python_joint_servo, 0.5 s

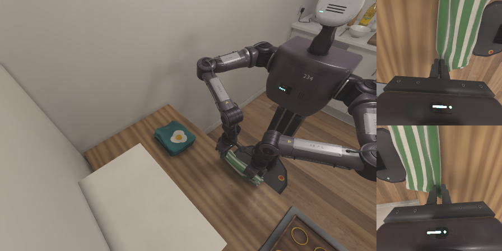R joints 86 29 -103 100 -73 -11 71, 466 -84 890, 11 2 -99, 99 -1 11, 10. L joints 87 28 -103 100 -73 -11 70, 465 82 889, 11 -2 -99, -99 1 -11, 3. Torso joints 765. Base. Camera 931 190 1725, -42 -51 -75, -75 66 -3
right.servo_j([1.510, 0.501, -1.797, 1.747, -1.273, -0.197, 1.242])
right.gripper.move(0.010)
left.servo_j([1.513, 0.491, -1.806, 1.745, -1.267, -0.195, 1.228])
left.gripper.move(0.003)
torso.move(0.765)
base.move(0.000, 0.000, 0.000)

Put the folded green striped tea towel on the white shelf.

right.servo_j([1.570, 0.503, -1.818, 1.789, -1.271, -0.193, 1.281])
right.gripper.move(0.006)
left.servo_j([1.554, 0.502, -1.804, 1.783, -1.275, -0.204, 1.254])
left.gripper.move(0.000)
torso.move(0.766)
